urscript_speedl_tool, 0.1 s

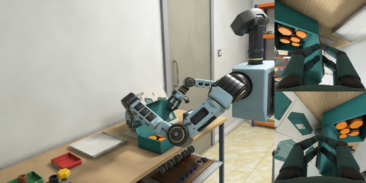R 176 444 1505, -65 74 -13, 27 7 -96, 0, tips 19 -7 130, 19 7 130, -19 7 131, -19 -7 130. L -43 443 1263, 6 75 66, -98 -7 17, 0, tips 19 6 130, 19 -7 130, -19 -7 131, -19 7 130. Base. Camera 607, -2 20 98, 100 7 0

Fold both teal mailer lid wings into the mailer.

speedl(in_tool([-0.002, 0.031, 0.008, 0.25, 0.02, 0.45]), a=5) # right
rq_move(255) # right
set_thumb([0.000, 0.000, 0.000]) # right
set_index([0.000, 0.000, 0.000]) # right
set_middle([0.000, 0.000, 0.000]) # right
set_ring([0.000, 0.000, 0.000]) # right
speedl(in_tool([0.002, -0.035, 0.004, -0.24, 0.06, -0.45]), a=5) # left
rq_move(255) # left
set_thumb([0.000, 0.000, 0.000]) # left
set_index([0.000, 0.000, 0.000]) # left
set_middle([0.000, 0.000, 0.000]) # left
set_ring([0.000, 0.000, 0.000]) # left
set_base([0.000, 0.000, 0.00])
